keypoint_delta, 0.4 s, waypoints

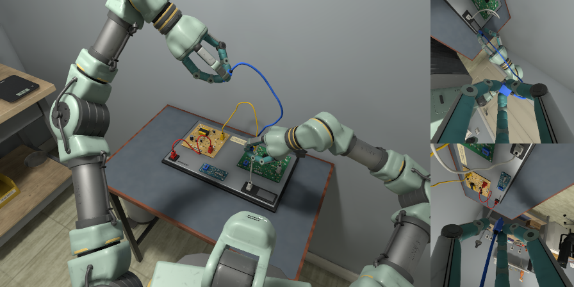R 112 613 590, -61 68 40, -54 2 -84, 18, tips 0 -33 146, 8 4 147, -7 4 147. L 21 342 565, 70 71 -10, 47 -35 81, 14, tips 0 16 146, 10 -5 145, -15 -9 146. Base. Camera 1744, 1 71 71, 100 -1 0

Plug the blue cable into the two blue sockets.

R498500500501502498504502507t500500500i499500500m500500500 L502498500491508489504498510t499489494i501501500m510512493 B500500500
